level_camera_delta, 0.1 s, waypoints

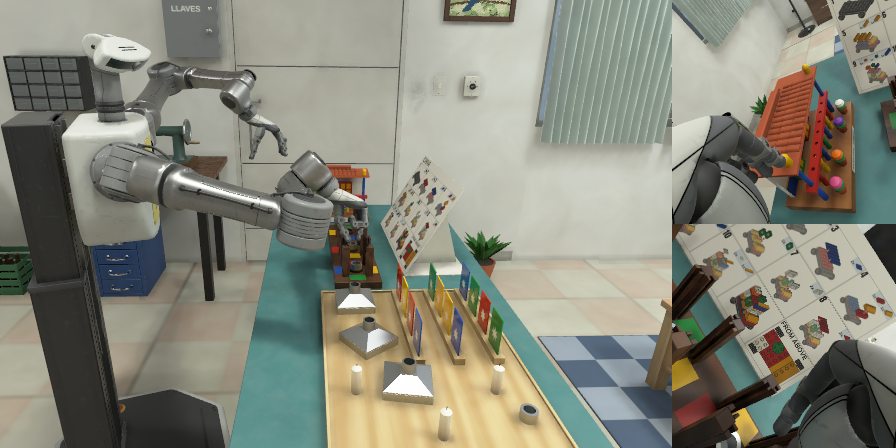R 55 520 1254, 13 97 -23, 92 -3 38, 3, tips 16 36 134, 17 65 135, 7 47 79, -11 43 71. L -230 383 1666, 0 100 0, -82 0 -57, 104, tips 9 10 133, 25 -112 135, 6 -113 135, -11 -113 131. Base. Camera 649, 0 36 93, 100 -1 0

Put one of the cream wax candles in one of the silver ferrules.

R500497500500500500501t500500500i500499501m500500501r500500499 L500500500500501500500 B500500500
